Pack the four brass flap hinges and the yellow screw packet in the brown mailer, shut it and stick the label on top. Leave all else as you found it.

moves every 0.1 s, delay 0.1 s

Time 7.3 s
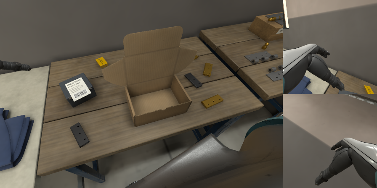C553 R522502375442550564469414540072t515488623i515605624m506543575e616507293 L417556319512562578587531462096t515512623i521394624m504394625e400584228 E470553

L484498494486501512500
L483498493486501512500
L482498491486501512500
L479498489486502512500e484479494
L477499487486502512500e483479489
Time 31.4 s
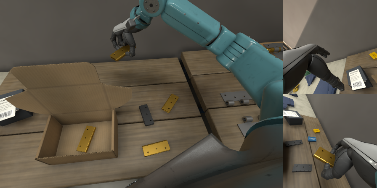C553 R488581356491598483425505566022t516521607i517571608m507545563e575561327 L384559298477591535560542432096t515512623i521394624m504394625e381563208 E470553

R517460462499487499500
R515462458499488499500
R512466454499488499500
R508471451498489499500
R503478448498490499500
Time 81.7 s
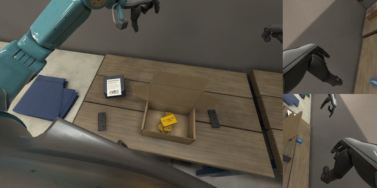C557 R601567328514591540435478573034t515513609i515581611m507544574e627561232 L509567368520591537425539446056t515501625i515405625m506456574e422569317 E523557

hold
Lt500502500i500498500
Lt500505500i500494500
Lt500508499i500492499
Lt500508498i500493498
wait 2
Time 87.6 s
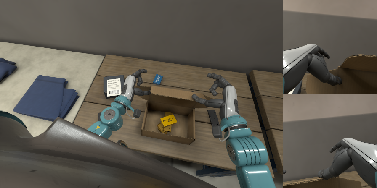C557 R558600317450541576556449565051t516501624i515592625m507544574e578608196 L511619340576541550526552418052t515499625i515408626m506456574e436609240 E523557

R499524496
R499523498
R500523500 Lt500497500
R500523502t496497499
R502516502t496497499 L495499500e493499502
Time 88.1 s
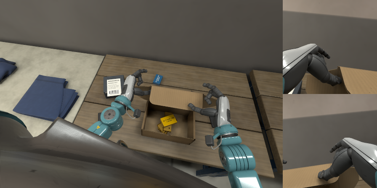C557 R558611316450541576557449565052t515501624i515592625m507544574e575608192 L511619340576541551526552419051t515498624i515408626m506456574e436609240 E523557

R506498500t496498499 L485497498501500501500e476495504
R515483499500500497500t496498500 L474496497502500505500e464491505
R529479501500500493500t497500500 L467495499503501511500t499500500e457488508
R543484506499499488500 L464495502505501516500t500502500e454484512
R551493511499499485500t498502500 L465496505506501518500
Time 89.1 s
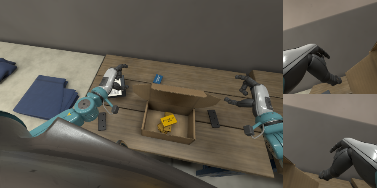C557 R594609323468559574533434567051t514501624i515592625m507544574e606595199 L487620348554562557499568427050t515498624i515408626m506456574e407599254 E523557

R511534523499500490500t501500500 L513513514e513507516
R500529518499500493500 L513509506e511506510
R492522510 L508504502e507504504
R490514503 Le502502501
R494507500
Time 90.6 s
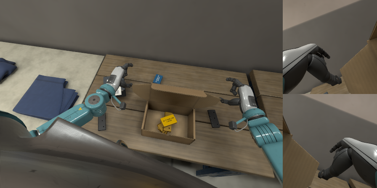C557 R595625332476564573524431568051t515502624i515592625m507544574e602598211 L492625354551563558496569428050t515498624i515408626m506456574e413602261 E523557

R491500491 L504500487
R490500490 L504500487
R490500489 L505501486
R489500488 L505501484
R488501486 L506500482t502501500
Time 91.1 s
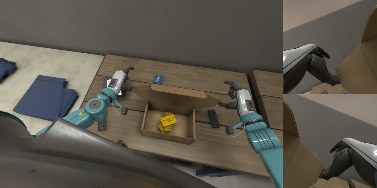C557 R591625328477564574523430568050t513502624i515592625m507544574e599600205 L494625348550564558495569428050t513498624i515408626m506456574e413602257 E523557

R485501484t505499500 L508500480t504501500
R483501483t507499500 L509501478t507502500
R482501483t509499500 L509501477
R483500484t510499501 L510500479t509501501
R484499487500499502500t509500501 L510499482499501498500t508501501
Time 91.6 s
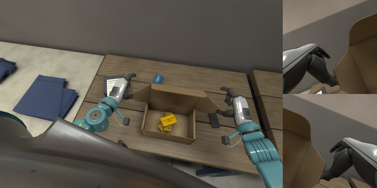C557 R585625319477564573523430568051t512502624i515592625m507544574e595602197 L497625338550564558494569428051t512498624i515408626m506456574e413602249 E523557

R485498495497495506500 L512498489495505496500
R487496502495490510500 L513497497492510493500t505499500
R489495507493487511500 L513495503490513492500t503499500
R490496509493486510500t501500500 L512495505489514493500
R491497508493485510500 L511496504490514494500t502499500
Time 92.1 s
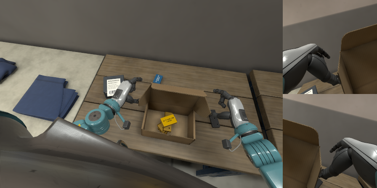C557 R577624317461565566521437575051t518501625i515592625m507544574e603597198 L503624333562565545490563423051t517499625i515408626m506456574e410601253 E523557

R492498507493485509500 L510498503490515495500t501499500
R494499505493485508500t501501500 L510499502491515495500
R493500504494485507500 L509499501492515495500t501500500
R492500502494485507500t500501500 L509500499492515495500
R491500501495484506500 L509501499493516496500t501500500
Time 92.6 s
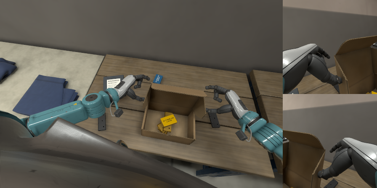C557 R572623320436563544509449585051t516502625i515592625m507544574e621579215 L509623333576563515474551418051t516498625i515408626m506456574e403593272 E523557

R490501501496484506500 L509501498494516496500
R489502501496484505500 L509501497495516496500
R488503500497483505500 L509502496495516496500
R488503499498483505500 L509503496496516496500
R488504498500483505500 L510504494498517496500t501499500
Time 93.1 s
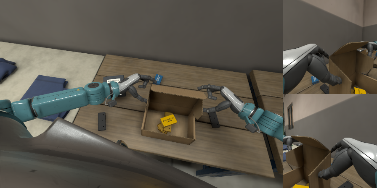C557 R566623319421558519488455588051t515502624i515592625m507544574e622570232 L514623330580558486454545423051t515499624i515408626m506456574e404588286 E523557

R488505497502484504500 L510505492501516496500e515506509
R491504494505490502500 L506504491504510496500
R495503490508496499500 L500504489508504497500
R497504486512500497500 L498505486512500498500
R496506483515501497500 L497505483515499497500t501499500
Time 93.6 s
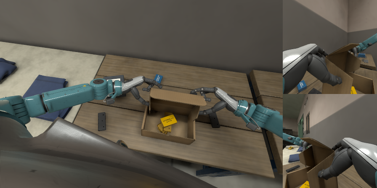C557 R562625316416554504471449581051t516502624i515592625m507544574e617572240 L517625326579554471442551437051t516498624i515408626m506456574e409590288 E523557

R496508483517500497500 L497507483516500496500
R496509483517500497500m499500501 L497508483517500496500t500499500
R496510483517500497500 L497509484517499497500
R496511484517500497500 L498510484517499497500
R496511485517500497500 L498511485516500497500
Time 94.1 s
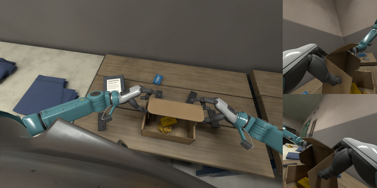C557 R560629309419556520468430564051t516502624i515592625m506544574e618578231 L515629318582555487446570454051t515498624i515408626m506456574e410597274 E523557

R496512485516500497500t500500499 L498512486516500497500
R496514486516500497500 L498514486516500496500
R496515487517500497500 L498514487517500496500
R496515488517501497500t500501500 L498515488517500497500
R496514490516501497500t500501501m501500500 L499514489515500497500
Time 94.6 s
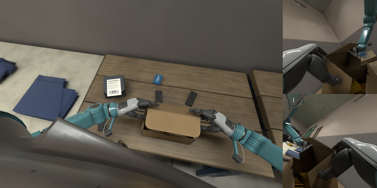C557 R559635302422552536463416540051t515501623i515592625m506544575e614585226 L514635312586551503451584477051t515498624i515408626m506456574e415603262 E523557

R497510493510500498500 L499510493509500498500m500500501
hold
hold
L501500500500500500500
hold
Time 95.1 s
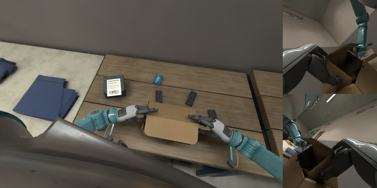C557 R558639299424548544461412528051t515502624i515592625m507544574e611589225 L513639309587548511453588490051t515498624i515408626m506456574e418605258 E523557

hold
R506494497 L500498500498499507500
R513488492499501499500m499500500 L498495499497498514500t501500501
R511483483497502494500 L497494498497498517500
R504481474494503489500 L498493497497497517500
R498481468492504487500 L499492498497497517500m500501500
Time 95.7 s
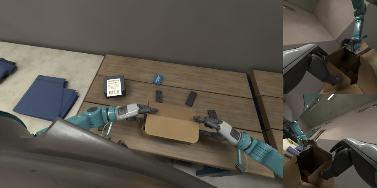C557 R562634294428554544456416531051t515502624i515592625m506544574e617584219 L512638308576564511438577486051t515498625i515408626m506456575e410600260 E523557

R494483468492505487500 L499492498497497517500
R492486473493504488500 L499493499497498515500t499500499
R491489479494503489500 L501493499498498512500
R489493484494503490500 L500494499498498511500
R481501492495503491500 L498495499497498512500m500499500
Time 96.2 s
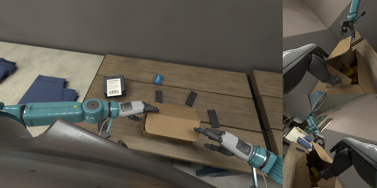C557 R559627280446574540442433545051t515502624i515592625m506544574e628569202 L511634308557582511421558480050t515498624i515408626m506457575e399585283 E523557

R473509500495503492500 L497496499497498514500
R473514504496502494500 L498496500498498515500
R479515505498501497500 L499495499497497516500
R488512503499500499500 L499496498497498514500
R495506501 L500498498498500508500
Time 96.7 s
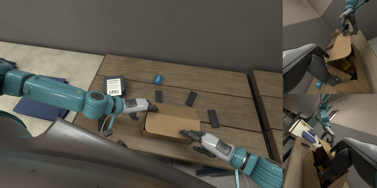C557 R548633280455582537437442552051t515502624i515592625m506544574e626572204 L510632307534594509410535473051t515498624i515408625m506456575e404569306 E523557

R499506500
R499512501
R500517503 L500500499500500500500i501502500
R501519506
R502519509 L500500500
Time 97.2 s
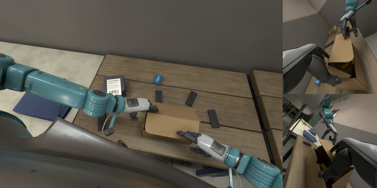C557 R548639281455582536437442552051t515502624i515592625m506544574e624576206 L509632307530595508409531473051t515498624i515408625m506456575e406566309 E523557

R502517511
R502515512 L500501500
R502513512
R502512509i500499501 L500504497i499500500
R501511504i500498501 L499507494
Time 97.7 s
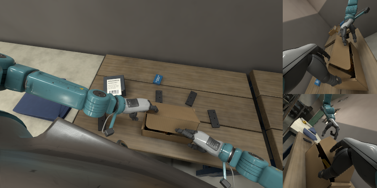C557 R549646287455581536437442551051t515502624i515593625m506544574e620581210 L509632307530595508409531473050t515498624i516409625m506456575e406567309 E523557

R500512499 L498510491
R500513497 L498512490
R500513497i499498500 L498514491i501500500
R500512498 L498513492
R500510498 L498513492
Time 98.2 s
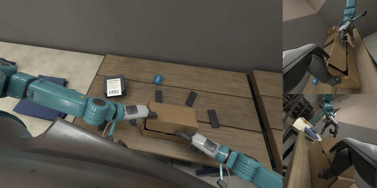C557 R549653286455582536437442552050t515502624i516591626m506544574e618584211 L508638302530595509409531473051t515498624i514407625m506456575e406571306 E523557

R499507498i498500499 L499513492i501502501
R503502495 L499514493
R510496489i498503499 L499514494e503506498
R518488487499503499500i498503499 L499515494i502503500
R524479489499507499500i500501500 L500515495
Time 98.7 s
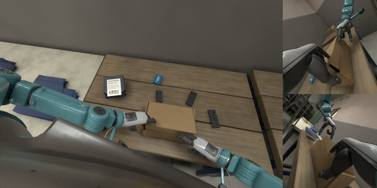C557 R551654282456582536437443552050t515502624i514591625m506544574e618585208 L508644299530595508409531473051t515498624i514407625m506456575e406575303 E523557

R524472498498511498500 L499516495i502503500
R519469511496514498500 L499515496i501503501
R515469521496516498500 L499514497
R513470526496517497500 L500513499
R510475531496517497500 L500512499
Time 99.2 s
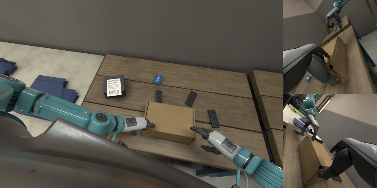C557 R562640286468586540449448569050t515502624i515591625m506544574e623576199 L507652297530595508409531473051t515498624i516408626m506456575e408579300 E523557

R507481538496517497500 L500510499
R503488543496517498500 L499508499
R500494545497515498500 L500504500
R499498540497512498500 L500500501i500503500
R499499531498509498500 L500496500
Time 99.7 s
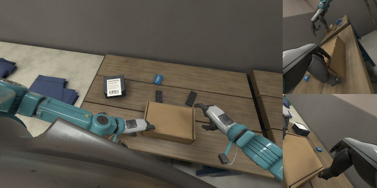C557 R565633307483590541469456584050t515502624i515591625m506544574e620582206 L507655297530595508409531473051t515498624i516408626m506456575e408582299 E523557

R499499520499506498500 L500490500
R500500508500503499500 L500483500i499500500
L500484500i499498500
L500492500
hold
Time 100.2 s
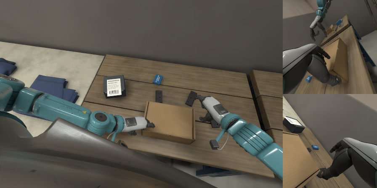C557 R565632314488591540474458587050t515502624i515591625m506544574e615587213 L507650297530595508409531473050t515498624i515410626m506456575e407579301 E523557

hold
L498499502502496499500t500496500i500501499
L494498505503492498500t500490500i500507499
L483498513504487498500t500487500i500511500e486499487
L472497522506484497500t500488500i500513500e481494485
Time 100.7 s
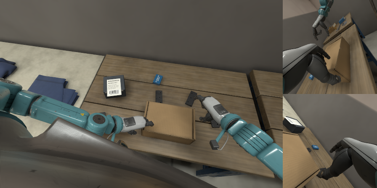C557 R565632314488591541474458587050t515502624i515591625m506544574e615587213 L505649298530594513412533467042t515492624i515413625m506456575e406580298 E523557

L466498530507483496500t500489500i500513500
L465500533508483496500t500491500i500512500
L469503532508482496500t500492500i500512500
L473505529508482496500t500492500i500510500
L477507525509483496500t500492500i500505500
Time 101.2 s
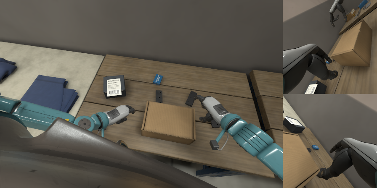C557 R565632314488591541474458587050t515502624i515591625m506544574e615587213 L489649315529589534428544446018t515477624i515432625m506456575e396576291 E523557

L480508522509483495500t501500500i501502500
L482509519509483495500t501496499i501507499m500500498e507513493
L483509517509482495500t500497500i500501500m500500499
L485508516509482496500t500497499i500502499
L487508515509483496500t500500501i500497500m500500501
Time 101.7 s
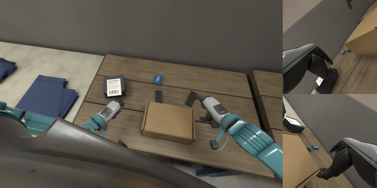C557 R565632314488591541474458587050t515502624i515591625m506544574e615587213 L479653326523580556451559436008t515471624i516439625m506456573e398582286 E523557

L488508514509483495500t500499500
L489508512508483495500
L491507511508483495500t500499500i499499501
L492506511509483495500
L494506510509483495500
